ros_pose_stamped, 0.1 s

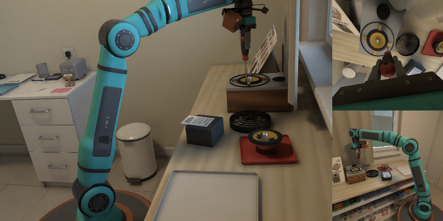R 596 542 299, 0 0 -100, 52 -85 0, 31. Camera 740 -870 641, -33 86 -39, 94 30 -13
pose: {position: {x: 0.5960, y: 0.5417, z: 0.2994}, orientation: {x: -0.962, y: -0.271, z: 0.002, w: 0.001}}
gripper: {position: 0.0315}

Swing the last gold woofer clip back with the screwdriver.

pose: {position: {x: 0.6046, y: 0.5348, z: 0.3079}, orientation: {x: -0.963, y: -0.271, z: 0.002, w: 0.001}}
gripper: {position: 0.0216}
